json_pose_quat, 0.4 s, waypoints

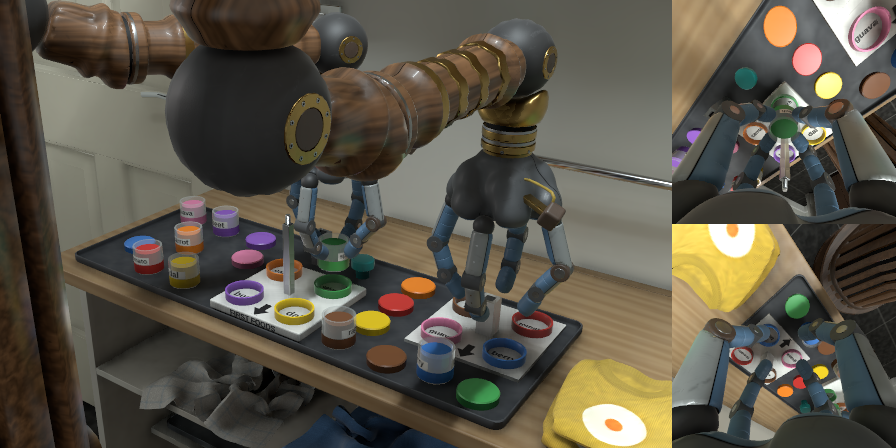R 481 -281 122, 0 0 -100, 0 100 0, 62, tips 0 -41 179, 41 0 179, 0 41 179, -41 0 179. L 554 -16 98, 0 0 -100, -9 -100 0, 39, tips 0 30 177, 29 0 177, 0 -29 177, -29 0 177. Base. Camera -342 -539 571, 80 46 -39, 50 -86 1
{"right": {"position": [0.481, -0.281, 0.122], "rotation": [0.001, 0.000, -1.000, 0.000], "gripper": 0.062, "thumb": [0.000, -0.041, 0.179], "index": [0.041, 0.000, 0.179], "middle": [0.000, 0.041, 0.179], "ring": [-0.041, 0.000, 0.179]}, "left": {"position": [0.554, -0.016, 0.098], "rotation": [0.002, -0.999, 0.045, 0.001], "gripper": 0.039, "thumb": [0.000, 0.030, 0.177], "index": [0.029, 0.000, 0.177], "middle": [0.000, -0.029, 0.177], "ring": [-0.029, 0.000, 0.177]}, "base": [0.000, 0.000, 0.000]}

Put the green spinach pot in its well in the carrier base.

{"left": {"position": [0.554, -0.016, 0.071], "gripper": 0.024, "thumb": [0.000, 0.017, 0.171], "index": [0.010, 0.000, 0.168], "middle": [0.000, -0.010, 0.168], "ring": [-0.010, -0.002, 0.168]}}
